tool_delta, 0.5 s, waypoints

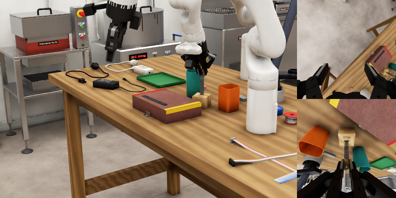R 183 389 1618, 23 86 45, -90 0 45, 12. L -98 230 1205, -21 94 28, 18 -25 95, 85. Camera 533, -1 29 96, 100 3 0

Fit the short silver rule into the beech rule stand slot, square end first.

R510501519500500500488
